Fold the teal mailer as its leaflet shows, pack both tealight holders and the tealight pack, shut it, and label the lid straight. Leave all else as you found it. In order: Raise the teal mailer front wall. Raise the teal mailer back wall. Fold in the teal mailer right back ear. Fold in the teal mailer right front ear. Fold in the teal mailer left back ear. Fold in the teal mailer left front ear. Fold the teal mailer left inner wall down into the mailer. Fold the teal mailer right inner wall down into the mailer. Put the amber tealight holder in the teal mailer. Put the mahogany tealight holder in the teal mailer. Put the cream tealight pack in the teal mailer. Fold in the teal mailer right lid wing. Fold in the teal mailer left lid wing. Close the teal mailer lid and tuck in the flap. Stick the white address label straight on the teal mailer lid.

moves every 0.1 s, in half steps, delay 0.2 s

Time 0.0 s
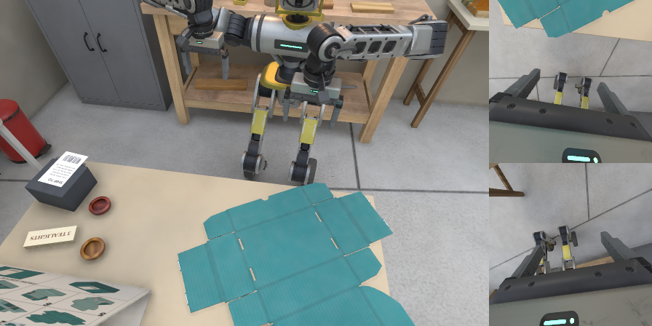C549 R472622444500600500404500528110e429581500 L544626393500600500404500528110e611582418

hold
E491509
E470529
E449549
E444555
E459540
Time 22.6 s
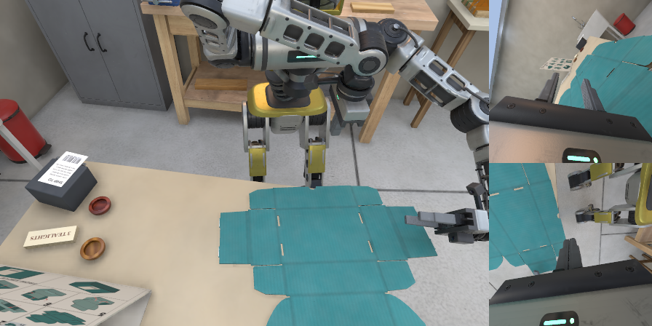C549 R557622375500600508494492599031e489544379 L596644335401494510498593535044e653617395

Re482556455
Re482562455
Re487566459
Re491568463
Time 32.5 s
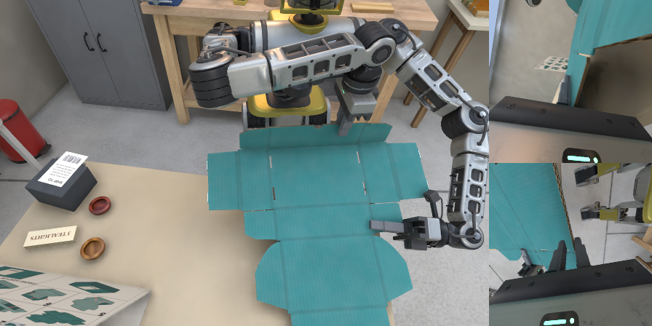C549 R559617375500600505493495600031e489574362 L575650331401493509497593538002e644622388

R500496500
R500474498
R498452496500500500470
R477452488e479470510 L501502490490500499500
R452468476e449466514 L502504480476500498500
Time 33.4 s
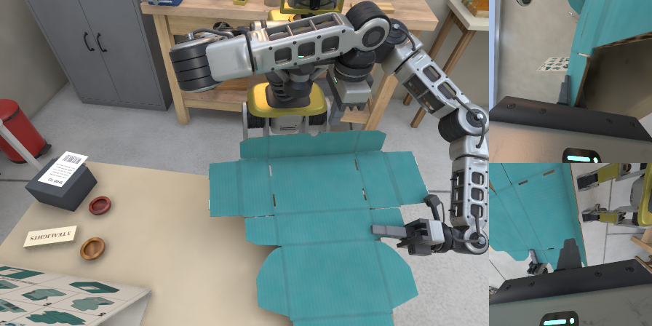C549 R547608369500600505493495600000e473568365 L575651326401497510499599517002e639623384

R391510447498500498500e401512536 L504504476450500498500
R395514445496496496500e409528536 L504506480450500498500
R404528438491484487500e409546540 L502506482448500496500
R420542432484472475500 L503506486448500496500
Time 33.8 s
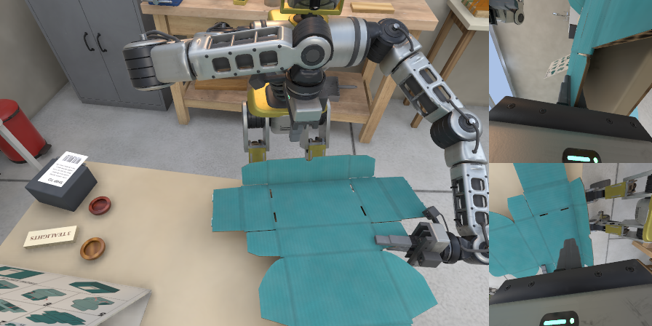C549 R523610357502600504492496600000e451572372 L576653320401504510501598478002e632623381

R442550431477464466500 L501506490448500496500
R460554433473458462500 L503506492448498496500
R473554436472454458500 L504508496446498497500
R475554438472454458500 L502510500446500497500
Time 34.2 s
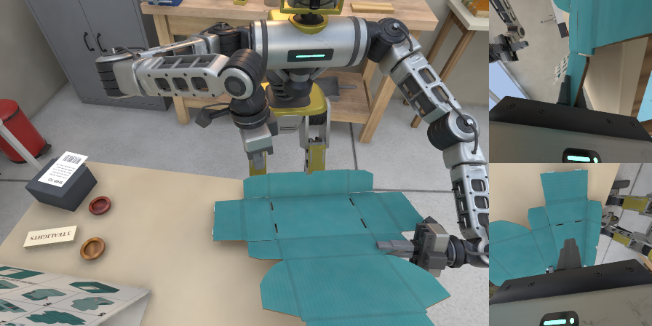C549 R508619343522597494472512595000e433586383 L577654317401510508504582443002e633622381

R475554440472454458500 L502508502446500497500
R475552442472454458500 L502508506446500497500e530496518
R473552440470454456500 L503508508444500497500
R475554442470456458500 L501508512445500495500
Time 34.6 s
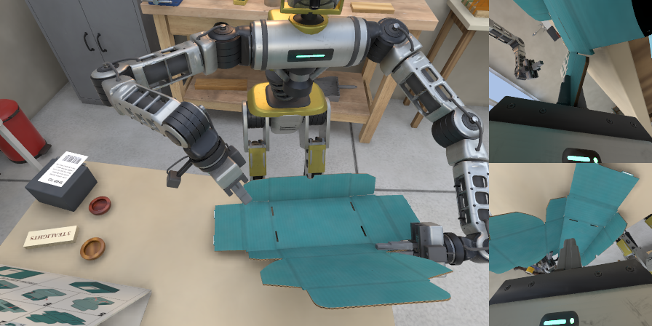C549 R502631330554583489451542576000e426598391 L577656318401514502506554416003e638622384

R483562445475462464500 L499508514446500497500
R496570448480468472500 L499510516450500496500
R510574457487480483500 L499506512462502497500
R521574464494492495500 L501504510474502498500
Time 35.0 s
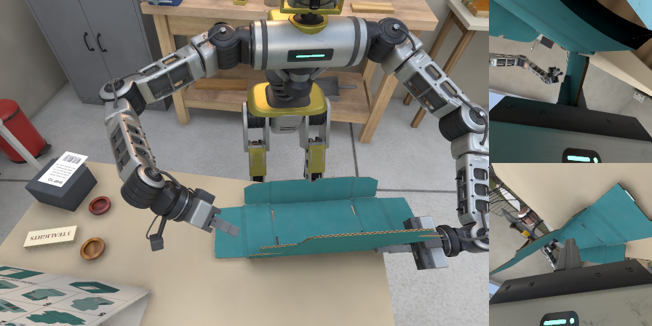C549 R497644318578562496448569550000e432610387 L577657320402517496507518402003e645624390

R522562472 L502504506486500499500
R518548480
R509524489
R502508496
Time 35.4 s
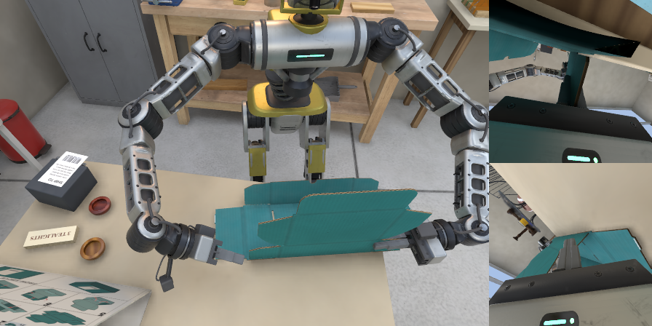C549 R501658311582558498449574544000e440617381 L577657322402517494507501400002e646624392

hold
R500500500
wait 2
R523508506
R541516515498498502500
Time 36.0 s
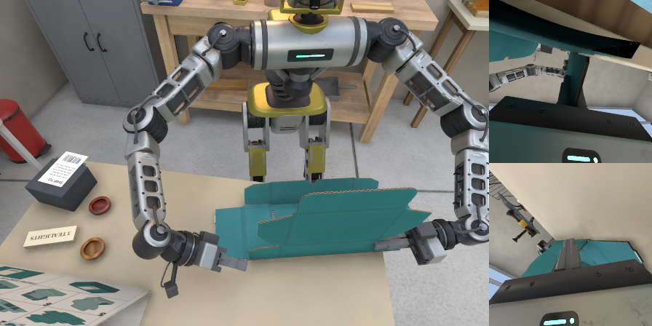C549 R502661310581558498449574544000e441617380 L577657322402517494507501400002e646624392

R530516528495500506500
R509508539489502509500
R505504558477504512500
R512502573467504515500
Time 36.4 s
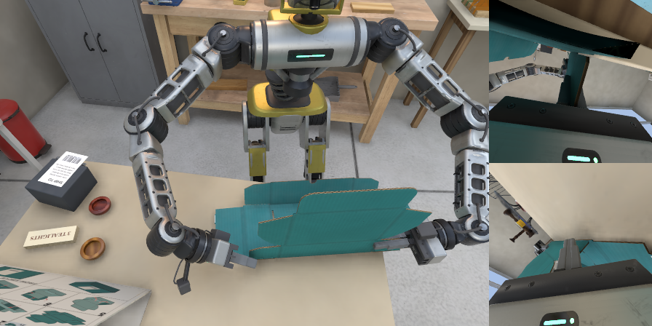C549 R507663314579561496446573541000e437618384 L577657322402517494507501400002e646624392

R526500570466502525500
R541500559473500538500e480452506
R554496544478500546500e508458471
R556496527482506552500
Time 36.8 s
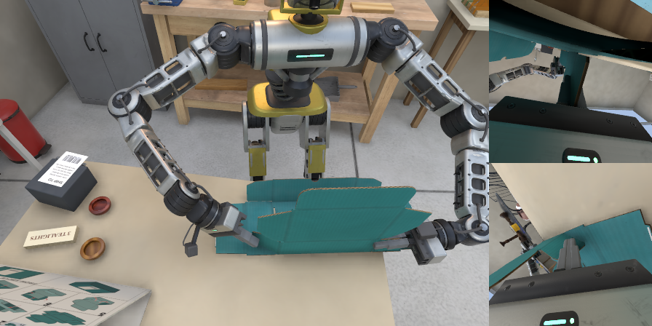C549 R511664328569570479435572526000e428611393 L577657322402517494506501400003e646624392

R559496513484512553500
R558494495483518556500
R557490483479520558500
R552488470476520548500
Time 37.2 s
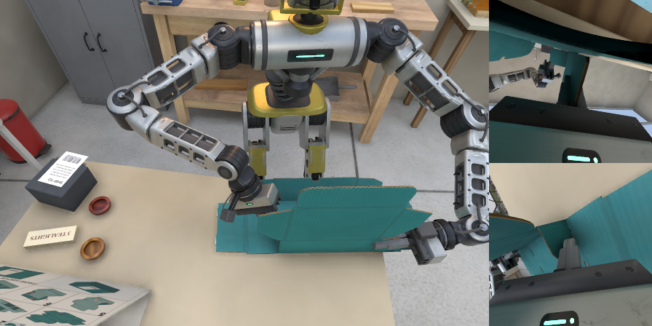C549 R523663333536587466414545522000e440607378 L577657322402517494506501400003e646624392

R547488460474516530500 L500506498
R533494459481510514500
R519498466488504503500
R496502498502500502500
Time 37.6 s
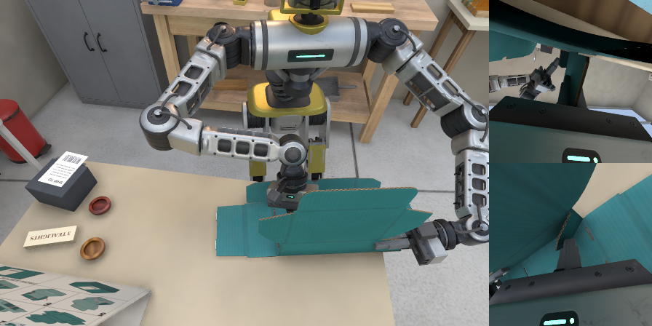C549 R534660327505585448407523528000e461606365 L577657322402517494507501400002e646624392

R477504534516496499500
R463506543521490484500
R459510534521486466500
R452510524520484456500
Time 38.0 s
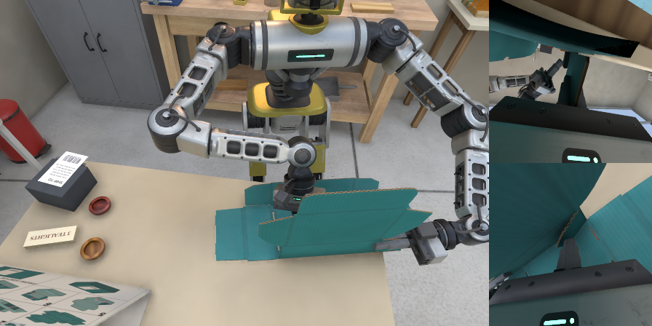C549 R532661329506587452407522528000e455606368 L577657322402517493507501400002e647624392

R445506519518482452500
R428500528520484450500
R411496544526486452500
R403494560534488455500e424496617
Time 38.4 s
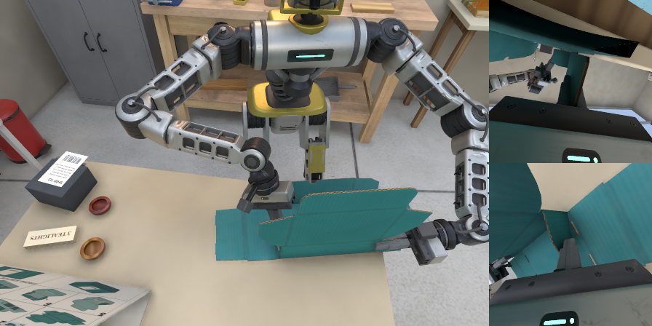C549 R521662334540586468415547522000e431607387 L577657322402517493507501400002e647624392

R406494574541490458500e445506609
R421500583541488464500e463492583
R441506587536490469500
R483516580522494480500
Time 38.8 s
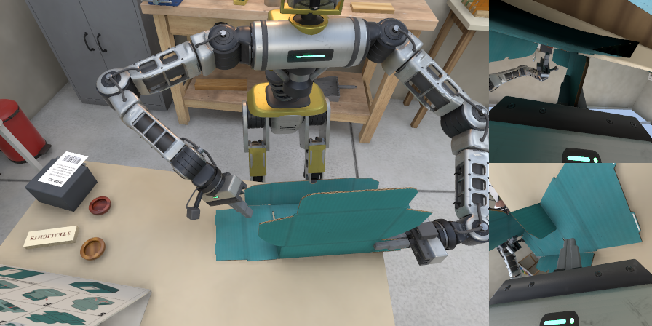C549 R500661348567574492432566532000e418606409 L577657322402517493507501400002e647624392

R522526570
R548520540
R553508508502498504500
R536492471501498510500
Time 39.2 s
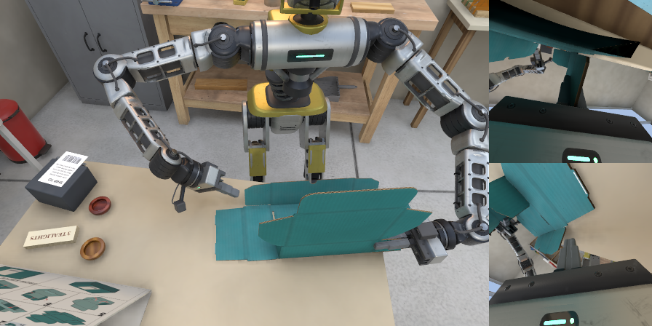C549 R499665364576565504438569538000e416604415 L577657322402517493507501400002e647624392

R513482445499500516500
R518476432498500522500
R540476430497500530500
R560482447490502545500
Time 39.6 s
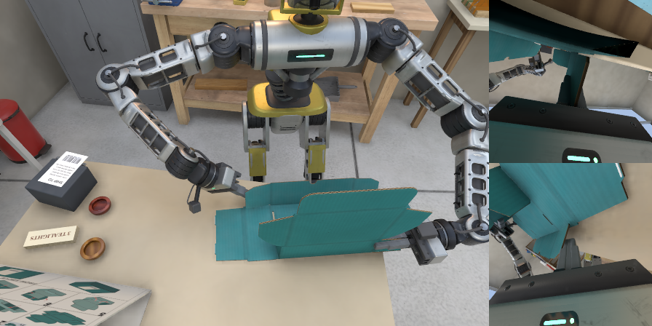C549 R505663357570572505432563538000e421608404 L577657322402517493507501400002e647624392

R569490466483504558500
R573496488477506564500
R575502506475508566500
R566510527475508556500e619484406
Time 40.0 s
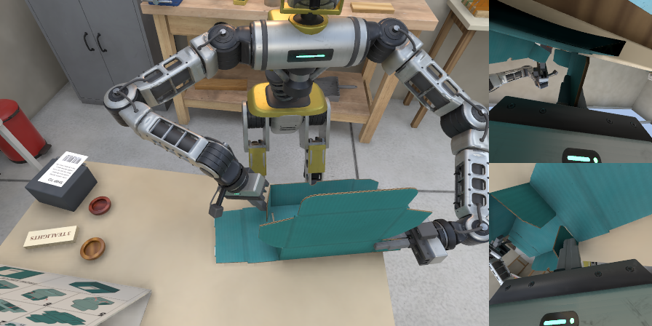C549 R518660347540592497414538534000e437609381 L577657322402517493507501400002e647624392

R556518543477506542500
R538518545484504523500
R521514532491502507500
R498502500502500500500
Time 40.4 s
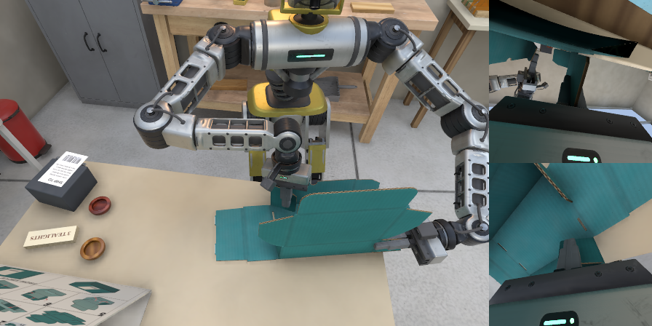C549 R532662354503598479407510534000e459607366 L577657322402517494507501400002e646624392

R479488468512500495500
R458482453518498476500
R442482457522494454500
R431478470520494446500
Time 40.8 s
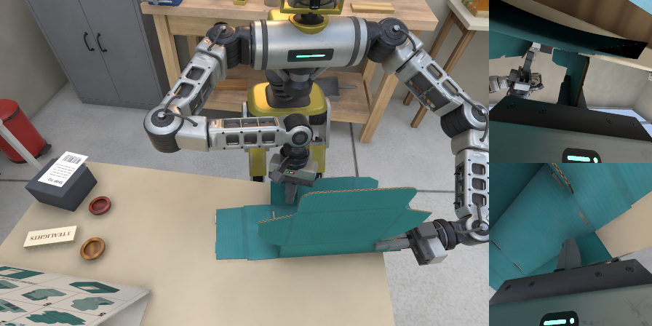C549 R531662353502598479407510535000e457607367 L577657322402517493507501400002e646624392

R432472482514496453500
R455464488496492482500
R485454487479486512530
R504446482462480531500
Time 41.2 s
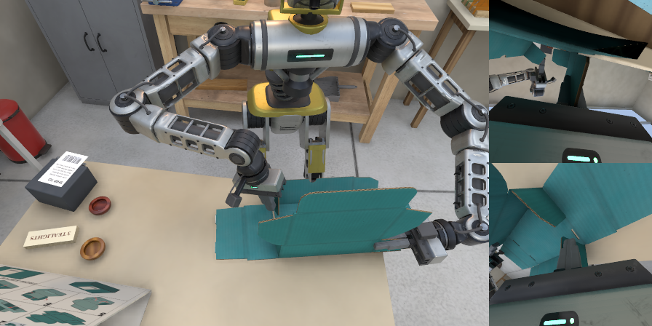C549 R516656346538592494414538534000e432606385 L577657322402517493507501400002e646624392

R508446475451476540500
R514470475447474543500
R522500474449476542500
R522512478459480534500
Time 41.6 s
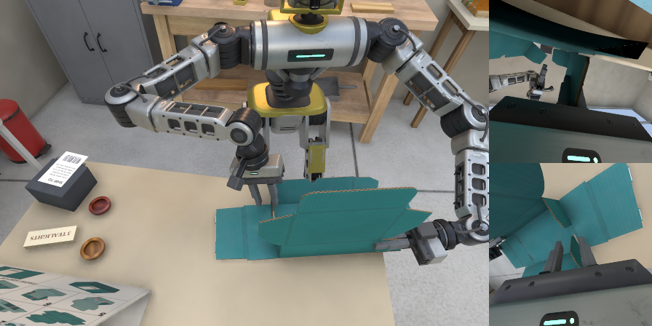C549 R516646342522594474405526514030e436601380 L577657322402517493507501400002e646624392

R517508487470486525500
R507504493483492513500
hold
hold
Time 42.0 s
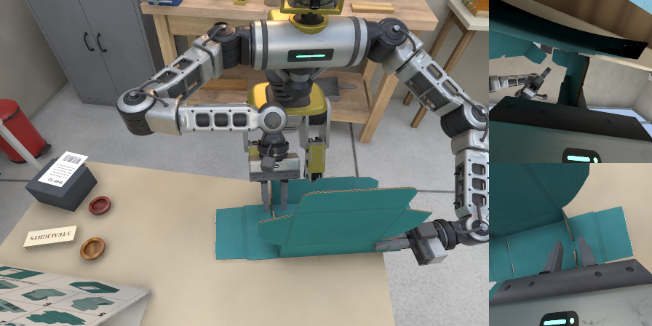C549 R520646338504584447400501494030e446600372 L577657322402517493507501400002e646624392

hold
hold
hold
R500502500
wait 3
R499526510500500500496
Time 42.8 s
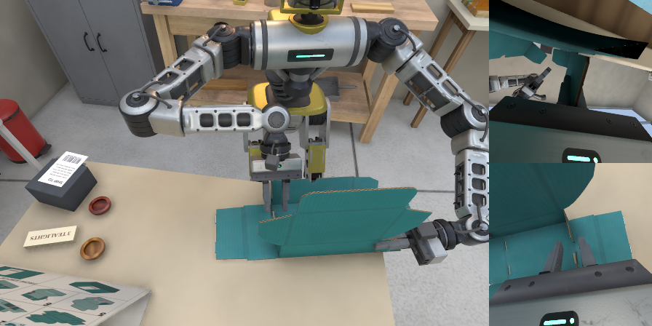C549 R520646338504584446400500493030e446601372 L577657322402517493507501400002e646624392

R500552520
R500568526
R500572528
R500566526500502500500
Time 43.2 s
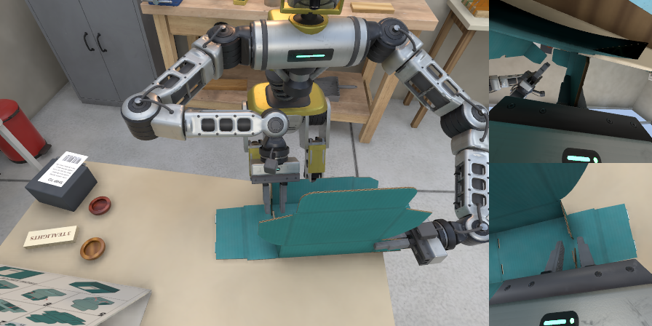C549 R520656341504584446400500493026e446605373 L577657322402517493507501400002e646624392

R502554518
R502530496500500500500
R500506476
R501496468
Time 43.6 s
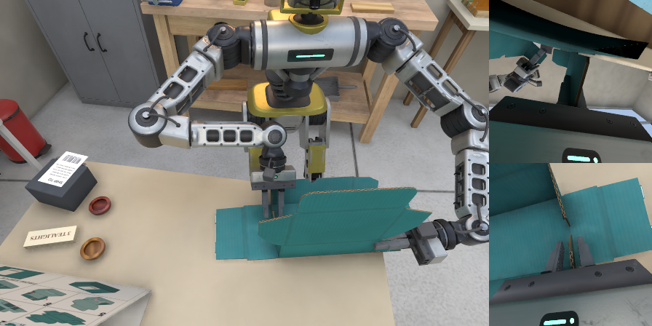C549 R521667344503584446400500494026e447612374 L577657322402517493507501400002e646624392

R501498468
R503502468
R503506468
R501510468
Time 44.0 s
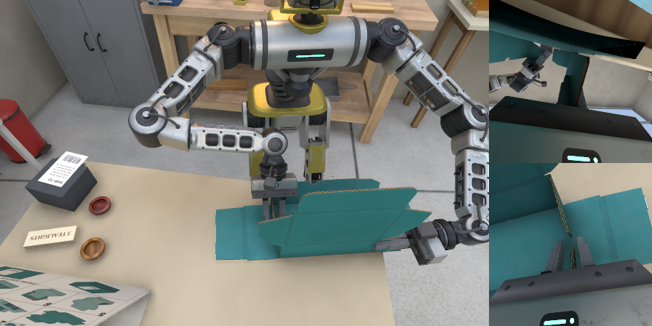C549 R521667338504584446400500494026e448610373 L577657322402517493507501400002e646624392

R501512470
R500508482
hold
hold
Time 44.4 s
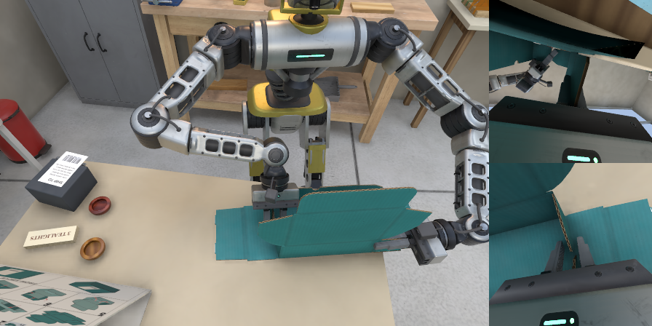C549 R521668332503584446400500494026e449611372 L577657322402517493507501400002e646624392

R500502500500500500474
hold
hold
hold
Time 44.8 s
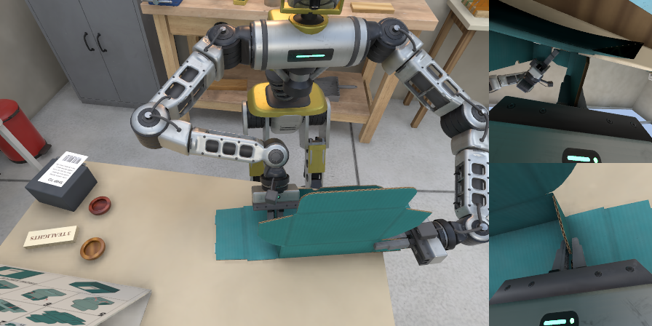C549 R521668332504584446400500493003e449611372 L577657322402517493507501400002e646624392

hold
hold
L500506500500500500516
hold
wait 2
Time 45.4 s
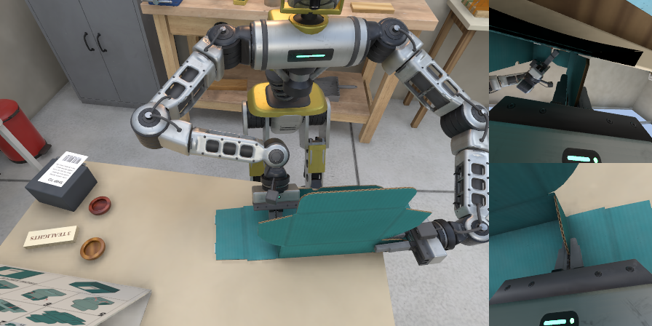C549 R521668332504584446400500493002e449611372 L577658322402517493507501400018e646625392

L512496501
L534494501
L562488503
L585484505
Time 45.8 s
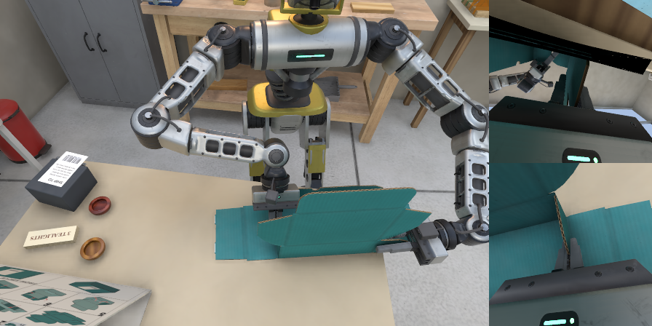C549 R521668332504584446400500493002e449611372 L581658322402517493507501400018e647624393

L593484506
L587484507
L560494501497500492482
L523508492492502481500
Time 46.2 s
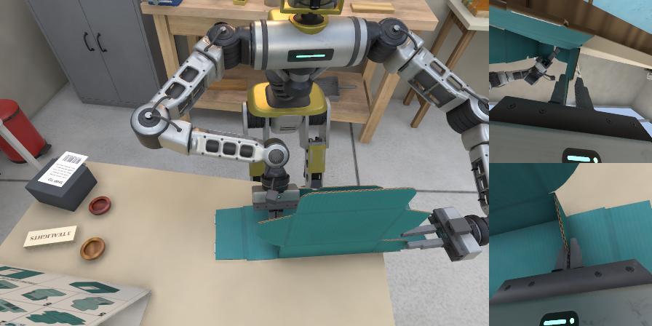C549 R521668332504584446400500493002e449611372 L599654324402517493507501400018e651621395

L497522486487502467500
L488530481480502456500e512466495
Re500494498 L492532479478502452500
L494528480480502456500
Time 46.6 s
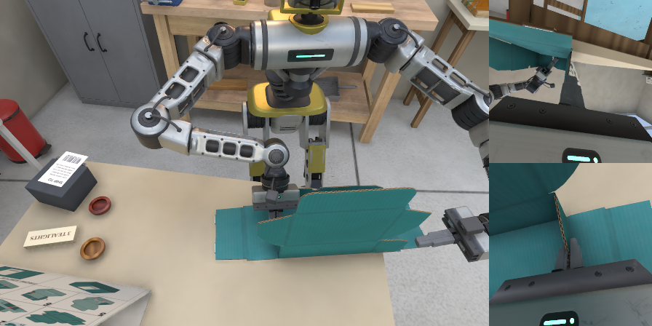C549 R521668332504584446400500493002e449611372 L601658321408538492505490401000e653616395

L483522487487500467500
L464516497495500482500
L461510511495500490500
L478506528491502491500
